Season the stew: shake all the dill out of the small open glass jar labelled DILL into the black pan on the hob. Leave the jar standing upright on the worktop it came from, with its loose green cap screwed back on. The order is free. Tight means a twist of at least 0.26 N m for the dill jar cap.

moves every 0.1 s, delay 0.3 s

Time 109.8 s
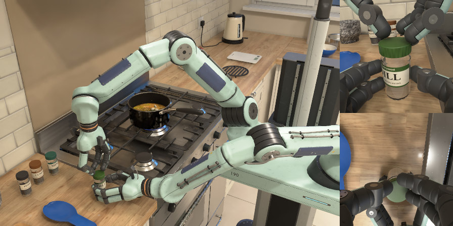C529 R432699507500600501550499586011t500483673i515509673m485526677e507595537 L436717505407521530531500595036t500530676i515472677m485472677e573651477

Rt500477503i500525504m500513501
Ri500516502m500513502
Rt500493501m500506501
Rm500501500
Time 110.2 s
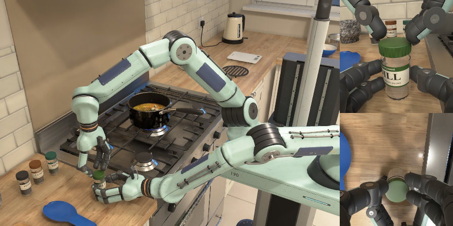C529 R432700507500600501550499586034t500472675i515527677m485530677e507595537 L436717505407521530531499595036t500530676i515472677m485472677e573651477

hold
R502503497
R505506494499499500500
R506508493
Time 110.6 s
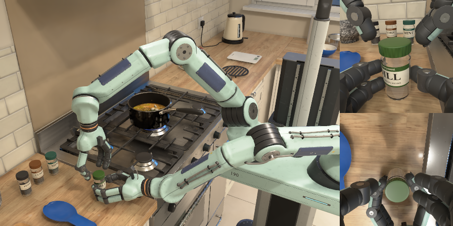C529 R432700507500600501550499586055t500460677i515538678m485539678e507595537 L436717505407521530531499595036t500530676i515472677m485472677e573651477

R505507495 Li500522493m500522493
R503506498
R501505499
hold
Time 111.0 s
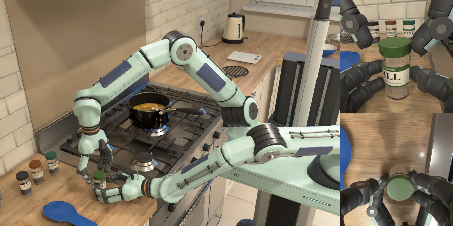C529 R433702504500600500549500587055t500460677i515538678m485538678e507595536 L436717505407521530531499595036t500530676i515472677m485472677e573651477

hold
Rt500501500i500499500
Rt500504500i500496500m500496500
Rt500505500i500495500m500495500
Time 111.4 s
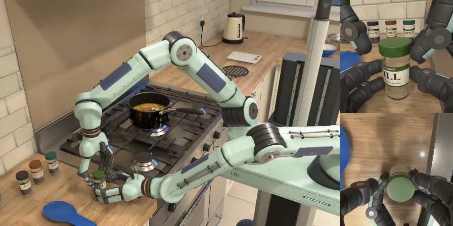C529 R434704504500600500549500587055t500460677i515538678m485538678e507595536 L436717505407521530531499595036t500530676i515472677m485472677e573651477

Rt500505500i500495500m500495500
Rt500505500i500495500m500495500
Rt500505500i500495500m500501500
Rt500505500i500499500m500501500
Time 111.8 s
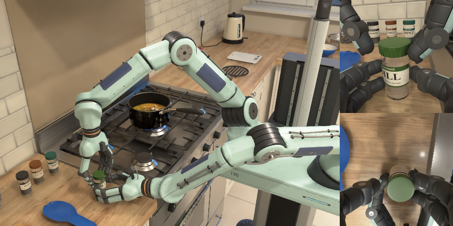C529 R434704504500600500549500587047t500464677i515534678m485534678e507595536 L436717505407521530531499595036t500530676i515472677m485472677e573651477

Rt500505500i500501500
Rt500505500
Rt500505500
Rt500505500
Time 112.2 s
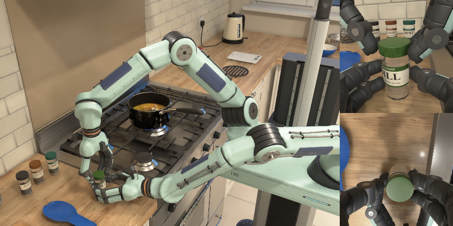C529 R434704504500600500550500587041t500469677i515532678m485534678e507595536 L436717505407521530531499595036t500530676i515472678m485472677e573651477

Rt500506498i500494499m500494499
Rt500516494i500485496m500485497
Rt500525488i500477492m500477493
Rt500527488i500477493m500477493
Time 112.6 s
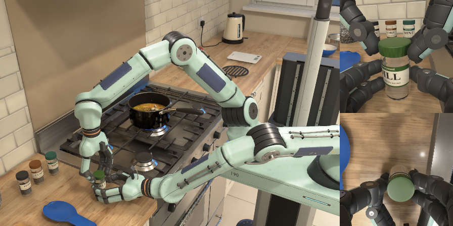C529 R434704504500600500549500587037t500474677i515533678m485535678e507595536 L436717505407521530531499595036t500530676i515472677m485472677e573651477

Rt500527488i500476493m500477493
hold
hold
R500499500500504500500
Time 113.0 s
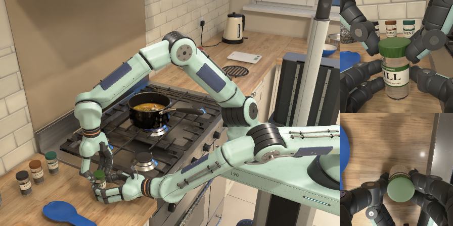C529 R434704504500600500549500587032t500477676i515531678m485532678e507595536 L436717505407521530531499595036t500530676i515472677m485472677e573651477

R500499500500507500500
R500499500500509500500
R500499500500510500500
R500500500500510500500
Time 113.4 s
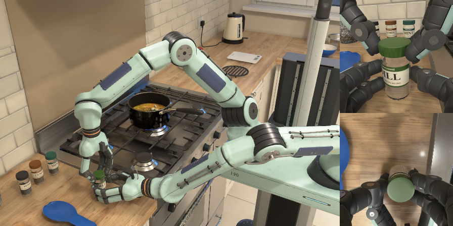C529 R434704504500600500553500585032t500477676i515530678m485532678e507595536 L436717505407521530531500595036t500530676i515472678m485472677e573651477

R500500501500510500500
R500499501500508500500
R501499500500505500500
R500500500500499500500 L500500500500500500500i500524491m500524491
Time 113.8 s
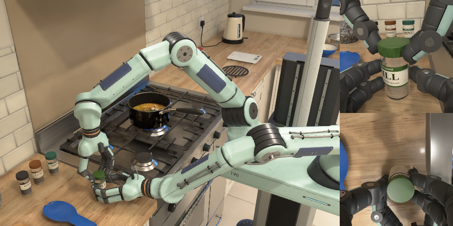C529 R433704504500600500563500578032t500477676i515530678m485532678e507596535 L436717505407521531531500595036t500529676i515471678m485471678e573651477

hold
hold
hold
hold
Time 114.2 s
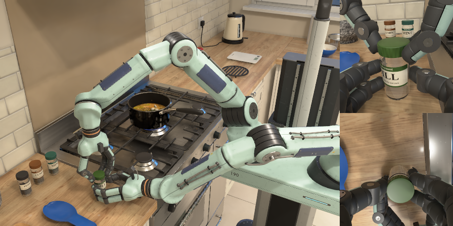C529 R433704504500600500565500576031t500477676i515529678m485532678e508596534 L437717505407521532532500595036t500529676i515471678m485471678e573651477

Rt500518493i500486496m500484496 Lt500483494i500516495m500516495
Rt500504498i500497499m500496499 Lt500496499i500504499m500504499
Rt500499500i500501500m500501500 Lt500501500i500499500m500499500
hold
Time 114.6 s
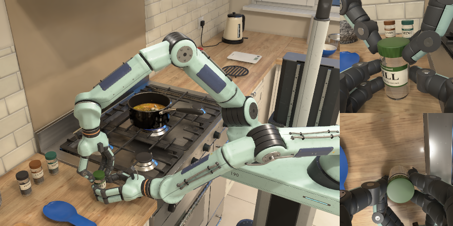C529 R433704504500600500565500576031t500477676i515529678m485532678e507596534 L436717505407521532532500595036t500529676i515471678m485471678e573652477

Lt500501500
Rt500500499i500501500m500501500 Li500499500m500499500
Rt500497500i500504500m500503500 Lt500503500i500497500m500497500
Rt500489500i500508500m500508500 Lt500508500i500492499m500492499
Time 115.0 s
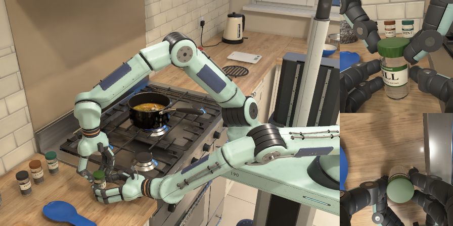C529 R433704504500600500565500576036t500474676i515531678m485534678e507596534 L436717505407521531532499595040t500531676i515469678m485469678e573651477

Rt500484500i500512500m500511500 Lt500510501i500492500m500492500
Rt500488500i500507500m500507500 Lt500506501
Rt500495500i500502500m500502500 Lm500498500
Ri500498500m500498500
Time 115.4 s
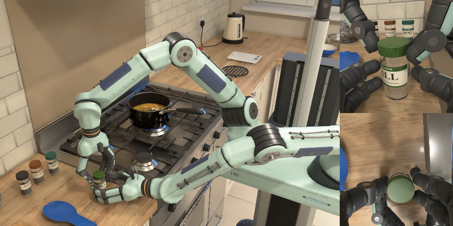C529 R433704504500600500565500576048t500467676i515536678m485539678e507596534 L436717505407521531532500595050t500537676i515464678m485464678e573651477

R500498500t500495500i500503500m500502500 L501499500t500502500i500498500m500498500
R501493500t500492500i500507500m500506500 L502499499t500505500i500495500m500494500
R501486500t500492500 L506498498t500508500i500492500m500491500
R500476500m500503500 L514496495t500507500m500493500
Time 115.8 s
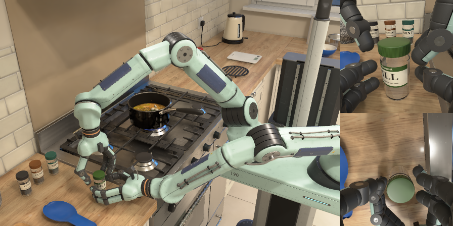C529 R433704504500600500565500576060t500459676i515541678m485543678e507596534 L436717505407521531532500595058t500541677i515460678m485461678e573651477

R500467500 L522493493
R500459500 L532489489
R501454499 L539486487e518465481
R501453499 L543483486e521463481
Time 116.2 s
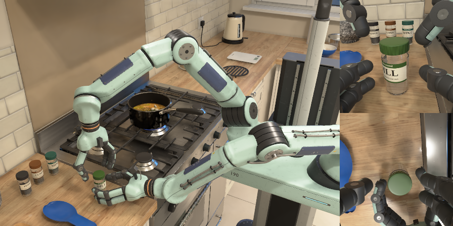C529 R433697504500600500565500576074t500451676i515547678m485549678e509594535 L440716503407521531531500595073t500548677i515453678m485453678e575649475

R500456500 L543482486e524464481
R500462501 L543480486e526466480
R500471500 L541478487e528466482
R500481500 L537478488e526470485
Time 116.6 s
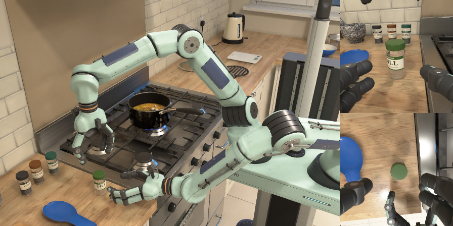C529 R433680504500600500565500576075t500451676i515547678m485549678e513590539 L454711499407521531531500595075t500549677i515453678m485452678e582635468

R500490500 L531480490e523475489
R500496500 L522485492
L514490496
L506495498
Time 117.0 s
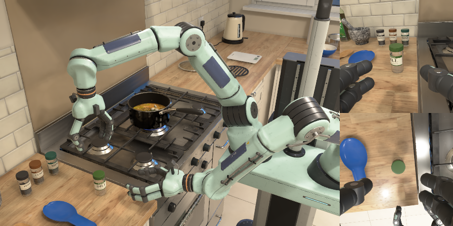C529 R433667504500600500565500576075t500451676i515547678m485549678e514588540 L473701492407521530531500595075t500549677i515453678m485452678e593620461

L502498499
hold
hold
hold
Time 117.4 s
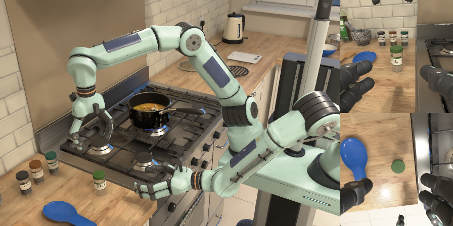C529 R433666504500600500565500576075t500451676i515547678m485549678e514588540 L478698491407521531531500595075t500549677i515453678m485452678e598615458

hold
hold
hold
hold
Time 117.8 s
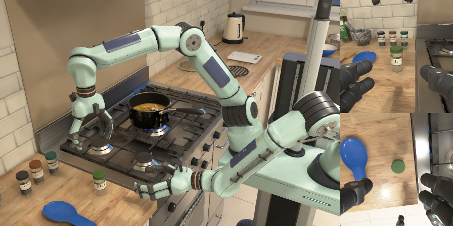C529 R433666504500600500565500576075t500451676i515547678m485549678e514588540 L478698491407521531532500595075t500549677i515453678m485452678e599615458

hold
hold
hold
hold
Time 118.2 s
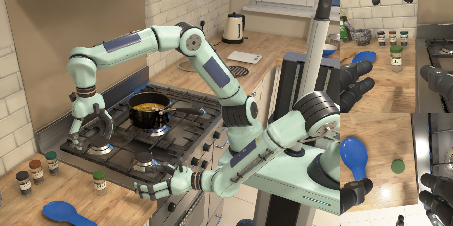C529 R433666504500600500565500576075t500451676i515547678m485549678e514588540 L478698491407521531532500595075t500549677i515453678m485452678e599615458

hold
hold
hold
hold
